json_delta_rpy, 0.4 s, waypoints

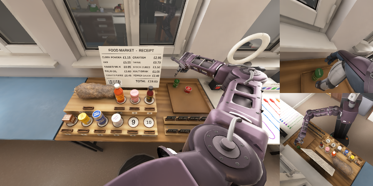R 489 -567 184, 19 7 -98, 30 -95 -1, 60, tips 13 3 104, 20 75 106, 5 75 105, -8 34 56, -18 33 50. Base. Head -28 51. Camera 118 -39 639, 56 -29 -77, -47 -88 0

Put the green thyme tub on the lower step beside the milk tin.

{"arm": {"position": {"x": 6.5, "y": -37.8, "z": -68.7}, "rotation": {"roll": -0.3, "pitch": -0.1, "yaw": -1.1}, "grip": 0.75, "thumb": {"thumb_x": 0.1, "thumb_y": -0.2, "thumb_z": 0.0}, "index": {"index_x": 0.0, "index_y": -0.6, "index_z": -0.2}, "middle": {"middle_x": 0.0, "middle_y": 0.2, "middle_z": 0.0}, "ring": {"ring_x": -0.1, "ring_y": 0.3, "ring_z": -0.4}, "little": {"little_x": 0.2, "little_y": 0.0, "little_z": 0.1}}, "base": {"forward": -0.1, "left": -0.1, "turn_left": 0.0}, "head": {"pan": 0.1, "tilt": 0.0}}
